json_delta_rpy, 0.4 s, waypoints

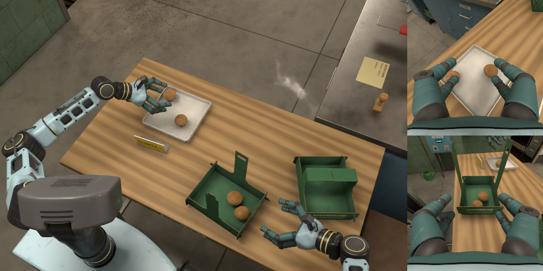R 371 -290 170, 13 90 -40, 99 -14 0, 79, tips 18 -48 131, 19 48 131, -19 48 131, -19 -48 132. L 622 233 135, 59 -58 -56, -76 -64 -12, 64, tips 19 40 131, 19 -40 131, -19 -40 131, -19 40 131. Base. Camera -11 -300 1159, 46 27 -85, 47 -88 -3

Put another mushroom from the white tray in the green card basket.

{"right": {"position": {"x": -0.1, "y": -0.3, "z": -0.1}, "thumb": {"thumb_x": -0.3, "thumb_y": 0.7, "thumb_z": 0.0}, "index": {"index_x": 0.0, "index_y": 0.2, "index_z": -0.9}, "middle": {"middle_x": 0.0, "middle_y": 0.7, "middle_z": -0.8}, "ring": {"ring_x": 0.0, "ring_y": -0.4, "ring_z": 0.0}}, "left": {"position": {"x": 83.9, "y": 37.4, "z": -52.1}, "rotation": {"roll": -0.1, "pitch": -1.6, "yaw": 17.3}, "thumb": {"thumb_x": 0.0, "thumb_y": 0.6, "thumb_z": 0.0}, "index": {"index_x": 0.0, "index_y": -0.3, "index_z": 0.0}, "middle": {"middle_x": 0.0, "middle_y": -0.3, "middle_z": 0.0}, "ring": {"ring_x": 0.0, "ring_y": 0.1, "ring_z": 0.0}}, "base": {"forward": -0.1, "left": -0.1, "turn_left": 0.0}}
